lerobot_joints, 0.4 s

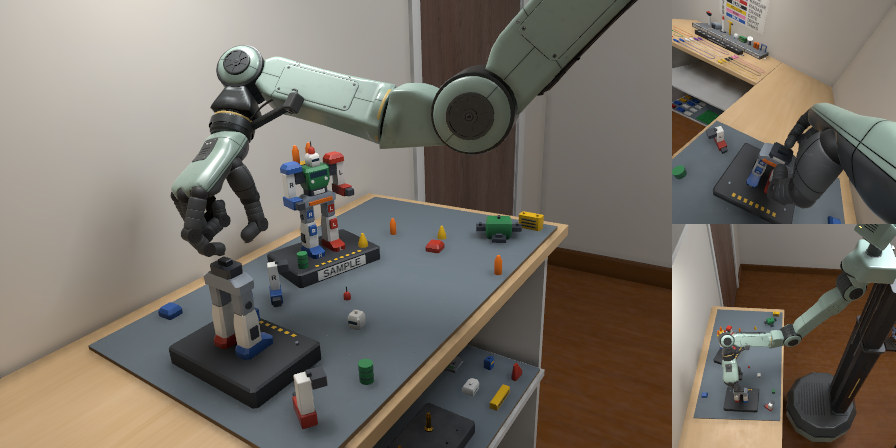R joints -15 35 70 40 -102 -59, 597 286 182, -23 1 -97, 3 100 1, 18, tips 23 30 129, 23 81 131, 8 53 79, -13 50 70. Torso joints 763. Base. Camera 34 723 476, 60 -71 -36, -78 -62 -8
{"j1.pos": -15.2, "j2.pos": 35.1, "j3.pos": 70.2, "j4.pos": 40.3, "j5.pos": -101.6, "j6.pos": -58.9, "grip.pos": 16, "thumb_x.pos": 22.9, "thumb_y.pos": 29.6, "thumb_z.pos": 128.8, "index_x.pos": 22.8, "index_y.pos": 80.9, "index_z.pos": 130.9, "middle_x.pos": 8.2, "middle_y.pos": 52.9, "middle_z.pos": 78.7, "ring_x.pos": -13.5, "ring_y.pos": 50.1, "ring_z.pos": 69.7, "t1.pos": 762.5, "forward.pos": 0.0, "left.pos": 0.0, "turn_left.pos": 0.0}

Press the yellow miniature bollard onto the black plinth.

{"j1.pos": -4.9, "j2.pos": 28.1, "j3.pos": 80.6, "j4.pos": 41.2, "j5.pos": -106.4, "j6.pos": -62.5, "grip.pos": 25, "thumb_x.pos": 21.6, "thumb_y.pos": 23.0, "thumb_z.pos": 128.6, "index_x.pos": 21.8, "index_y.pos": 89.0, "index_z.pos": 130.0, "middle_x.pos": 8.2, "middle_y.pos": 52.6, "middle_z.pos": 88.0, "ring_x.pos": -13.4, "ring_y.pos": 48.4, "ring_z.pos": 78.7, "t1.pos": 762.5, "forward.pos": 0.0, "left.pos": 0.0, "turn_left.pos": 0.0}
